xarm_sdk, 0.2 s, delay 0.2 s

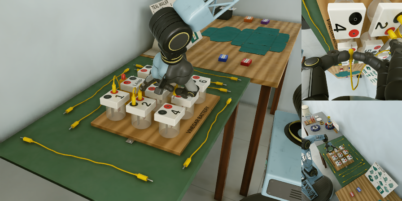R 485 93 152, 11 -50 -86, 98 -8 17, 5, tips 0 -16 158, 30 99 175, 0 12 160, -30 98 175. Base. Camera 215 894 598, 35 -80 -50, -92 -40 0
arm.set_servo_cartesian([484.5, 93.0, 151.9, 168.6, 29.1, 79.8])
arm.set_gripper_position(29)
arm.move_thumb(0.0, -16.4, 157.9)
arm.move_index(30.3, 99.2, 175.1)
arm.move_middle(0.0, 12.1, 159.9)
arm.move_ring(-30.3, 98.3, 175.3)
base.move(0.0, 0.0, 0.0)

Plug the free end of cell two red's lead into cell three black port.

arm.set_servo_cartesian([485.1, 66.7, 200.5, 171.9, 29.5, 89.1])
arm.set_gripper_position(0)
arm.move_thumb(0.0, -8.3, 153.1)
arm.move_index(30.3, 99.7, 174.8)
arm.move_middle(0.0, -0.9, 152.3)
arm.move_ring(-30.3, 99.1, 174.9)
